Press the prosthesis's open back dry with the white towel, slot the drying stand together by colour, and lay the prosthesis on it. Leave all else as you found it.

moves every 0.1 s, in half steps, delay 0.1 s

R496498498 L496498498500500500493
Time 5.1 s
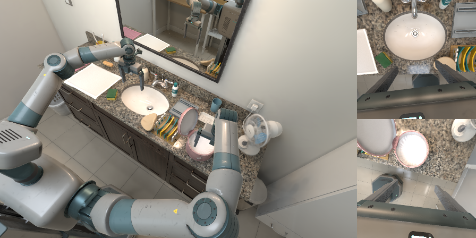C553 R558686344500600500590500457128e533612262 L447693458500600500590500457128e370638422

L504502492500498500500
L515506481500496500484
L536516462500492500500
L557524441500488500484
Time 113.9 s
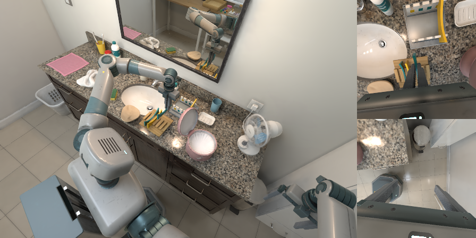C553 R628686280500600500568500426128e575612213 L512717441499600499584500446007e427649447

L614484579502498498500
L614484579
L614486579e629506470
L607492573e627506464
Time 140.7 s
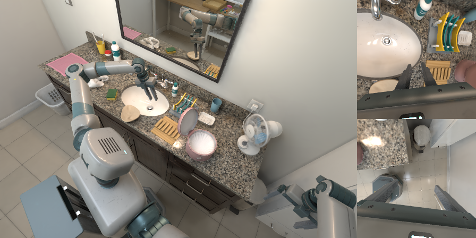C553 R628686280500600500568500427128e575612213 L475716451535593494589464471033e366669436

L366500464491486478504
L368500464491486478500
L368500464491486478500e378578379
L368500464493486478500e390582371
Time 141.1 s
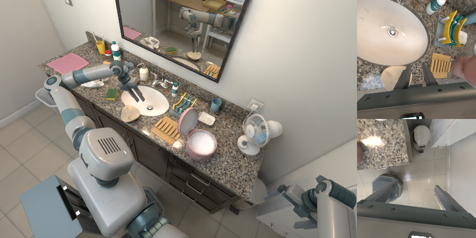C553 R627686280500600500568500426128e575612213 L454716446548588493586452481037e343681418

L368500464493486478504e404586366
L370500464493486478500e416584362
L374500466493486480500e434578369
L393498471493488484500
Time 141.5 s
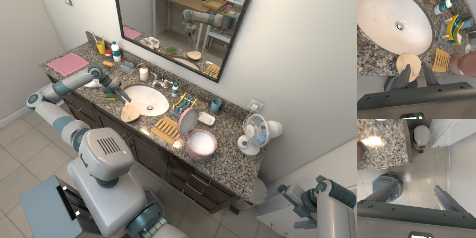C553 R627686280500600500568500426128e575612213 L430716440560580495579440490041e327695396

L419500478495490488500
L451498486
L476500493498498496500
hold
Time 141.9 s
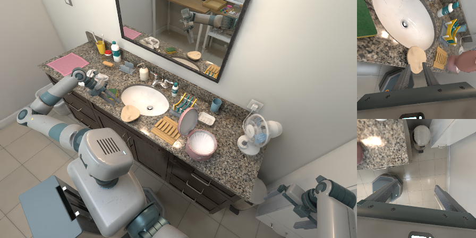C553 R628686280500600500568500426128e575612213 L420716438564576496576436495041e323700385

hold
L498498498
hold
hold
hold
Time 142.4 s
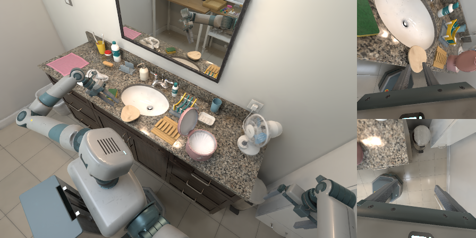C553 R628686280500600500568500427128e575612213 L419716438565576496576435495041e323700384

hold
L502498498
hold
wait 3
L504514498500500494500
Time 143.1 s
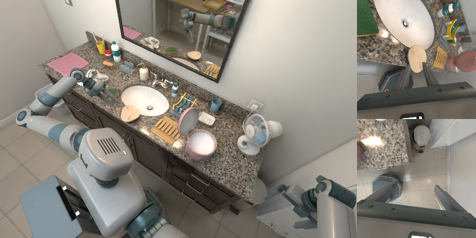C553 R628686280500600500568500427128e575612213 L420716438565576496576435495041e323700385

L508532498499502486500e499528478
L512554495499504476500e498550460
L516568495499504470500e502564454
L520578495498504466500e506572450
